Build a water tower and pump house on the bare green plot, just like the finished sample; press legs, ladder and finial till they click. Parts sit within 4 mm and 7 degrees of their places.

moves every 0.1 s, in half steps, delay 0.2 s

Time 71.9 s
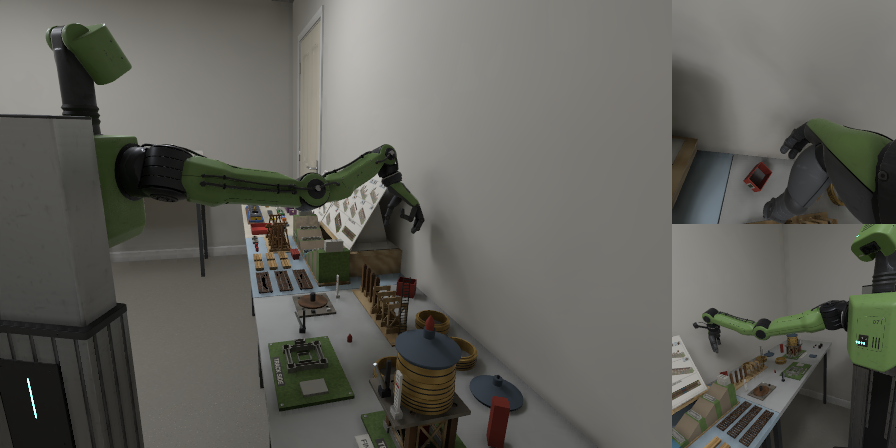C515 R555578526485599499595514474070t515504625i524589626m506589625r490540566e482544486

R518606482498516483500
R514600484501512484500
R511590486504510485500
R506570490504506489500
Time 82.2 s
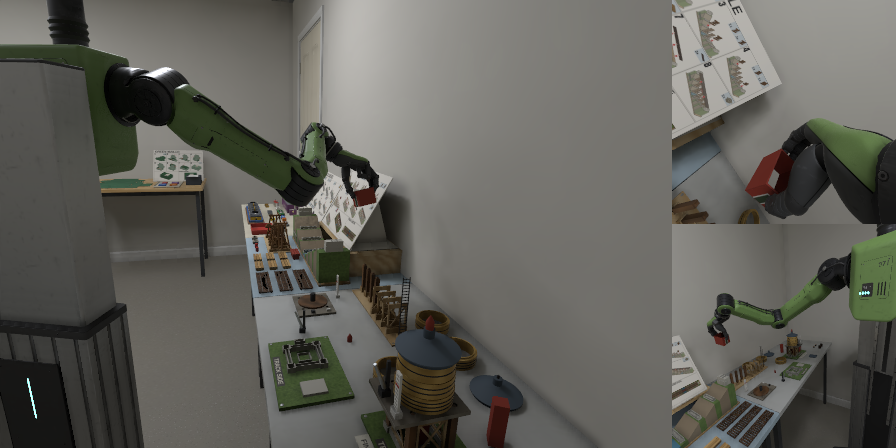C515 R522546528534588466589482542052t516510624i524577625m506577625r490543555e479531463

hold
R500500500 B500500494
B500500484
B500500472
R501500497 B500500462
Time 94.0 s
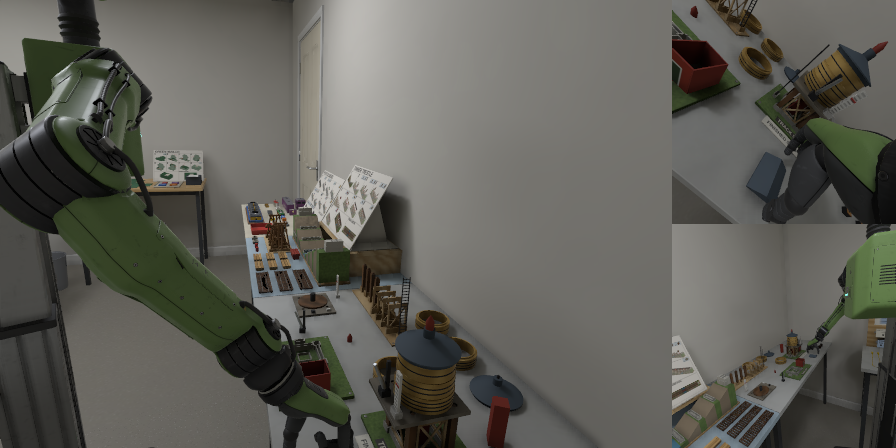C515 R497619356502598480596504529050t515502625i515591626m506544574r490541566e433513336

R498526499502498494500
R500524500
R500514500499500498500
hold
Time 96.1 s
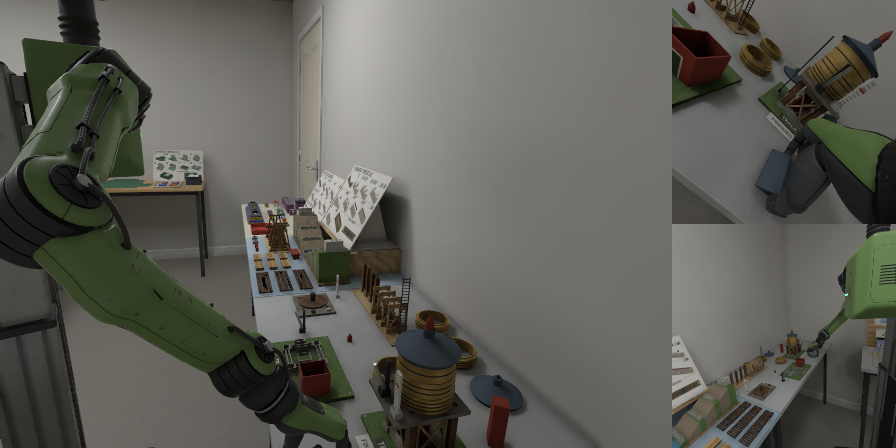C515 R497624356505598482596500529036t515512625i515583626m506544572r490541564e427521337

Ri501491499m500500497r500500497
R500498500i501491500m500500497r500500497
R500486500499500502500
R502472501498498506500m500500497r500501497
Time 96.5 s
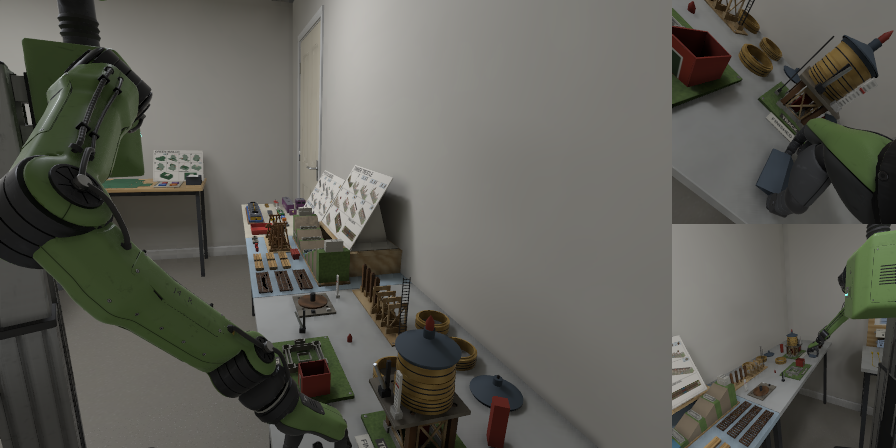C515 R497624356505598482596501529036t515512624i515583625m506544568r490541560e427521337

R502464501496496507500
R501464502493496509500m500500497r500501498
R499468512494500507500
R493474525493504504500m500501498r500501499
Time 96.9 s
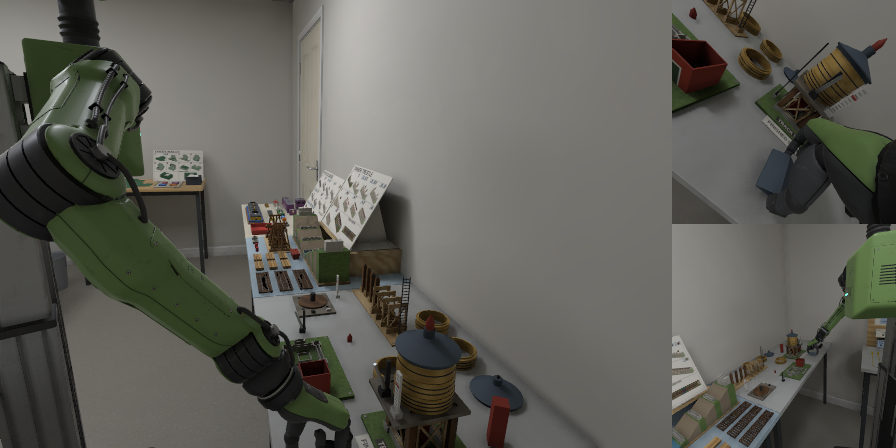C515 R497617356501598478595506531036t515512624i515583626m506544564r490542557e435510336

R485478546496508501500
R477480564499512496500
R471478579502514492500
R466474588504514493500
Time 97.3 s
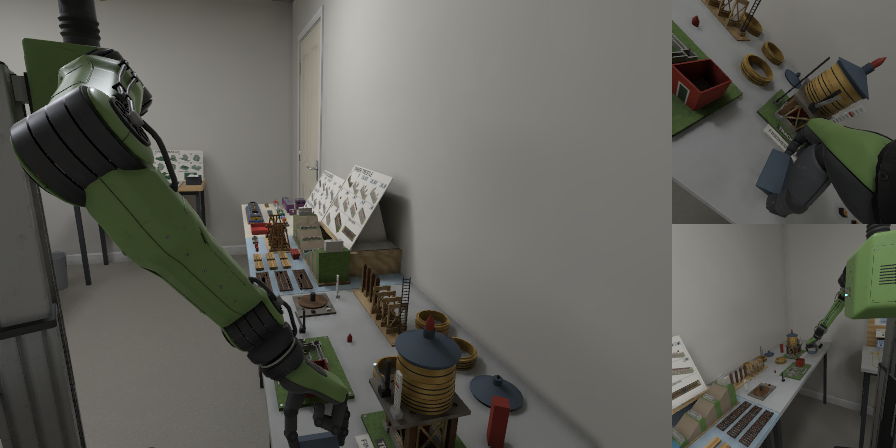C515 R494613364499597476596507526036t515512624i515583626m506545563r490543556e439506337

R469474587508514494500
R473480580508512494500
R480486561507508496500
R487492544507504498500
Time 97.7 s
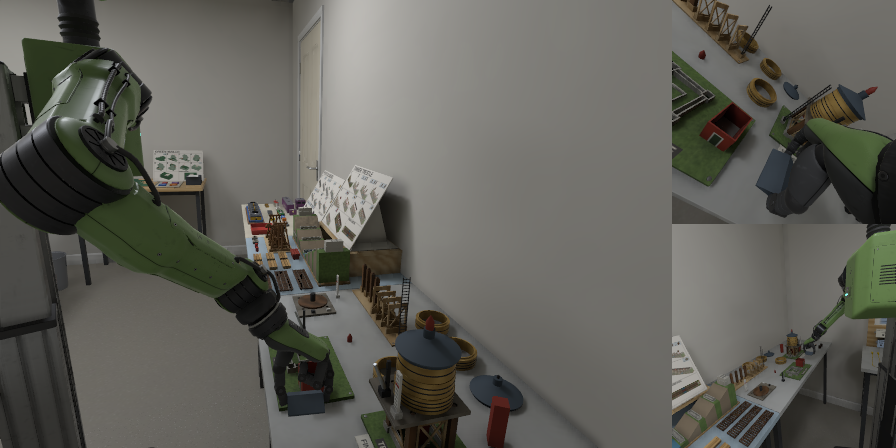C515 R488608382502598480599501516036t515512624i515583626m506545563r490543556e431516336

R494496521
hold
R500500500
hold
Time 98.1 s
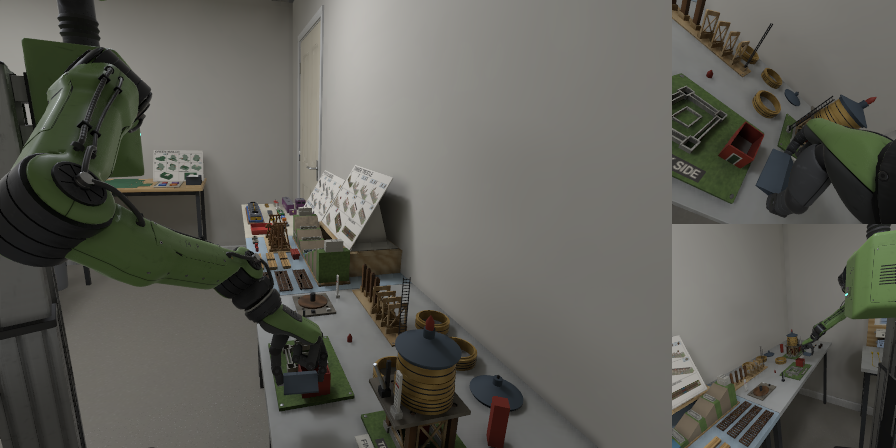C515 R486607388503599483599499514036t515512624i515583626m506545563r490543556e428521337

B500500501
B500500511
B500500527
R501500502 B500500541
B500500543
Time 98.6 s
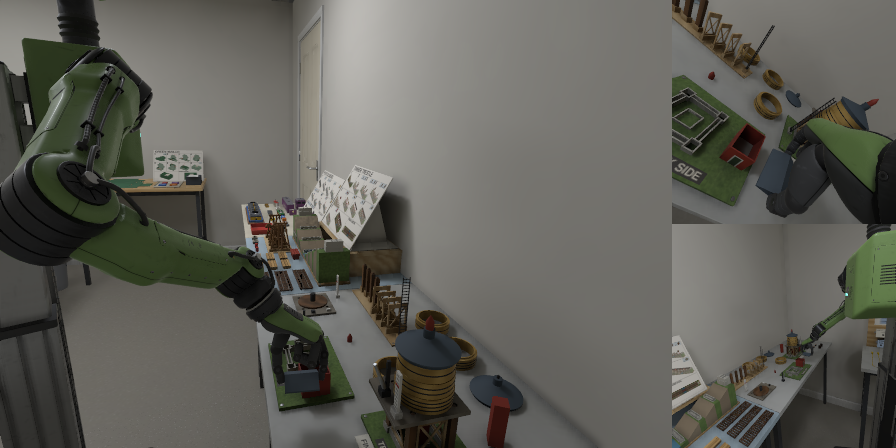C515 R488607392504599484598499518036t515512624i515583626m506545563r490543556e431521340

B500500532
hold
R497498497500502500500
hold
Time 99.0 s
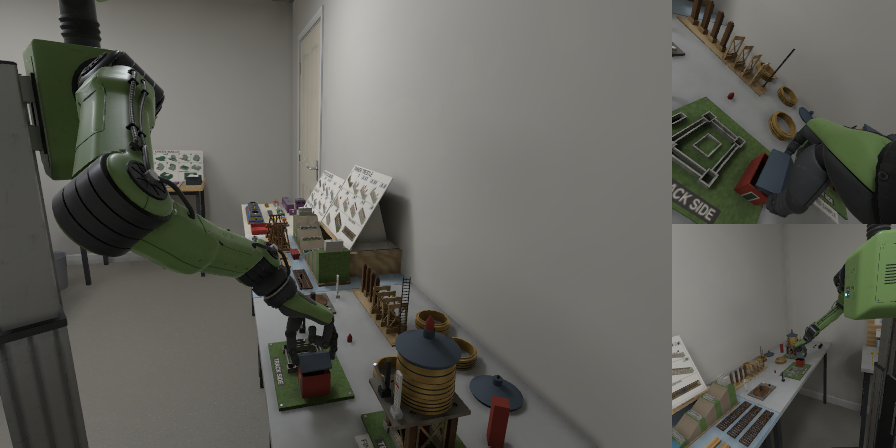C515 R491607404505598483596499526036t515512624i515583626m506545563r490543556e439521346

R500500500
hold
hold
hold
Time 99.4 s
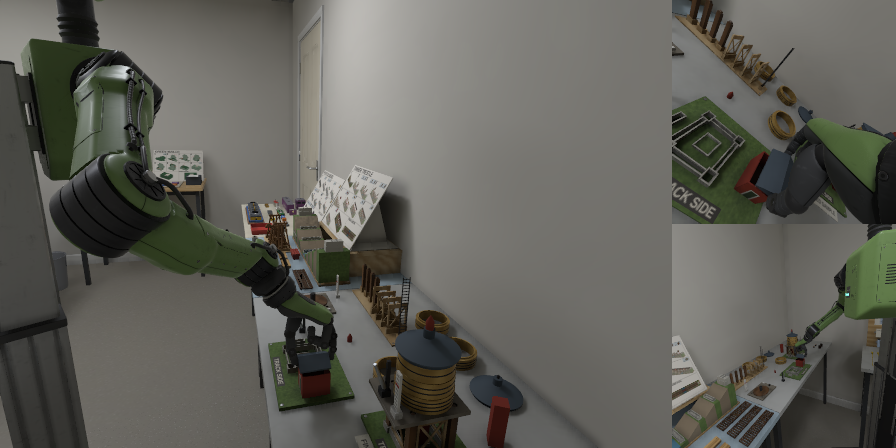C515 R491607403505599483597499525036t515512624i515583626m506545563r490543556e439521346

R502502505500498500500
R502504510503494499500
R502508510
R501510507
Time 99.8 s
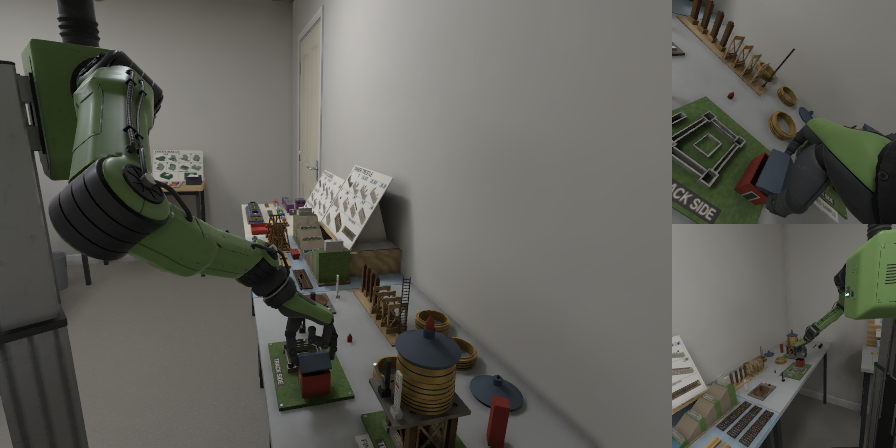C515 R491607404505599484596499527036t515512624i515583626m506545563r490543556e438523346

R500512504500498500500
R501510503
R502510501
R500510500
